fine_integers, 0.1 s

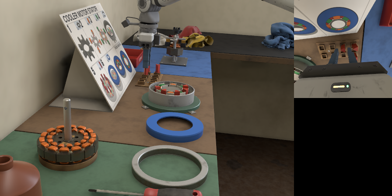R 598 -510 58, 0 0 -100, -13 -99 0, 29. Camera 581 747 382, 1 -94 -34, -100 -2 5
59807,-51048,5808,31305,-2040,44,2885

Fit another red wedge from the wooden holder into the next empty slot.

59911,-50999,5377,31285,-2067,68,2885
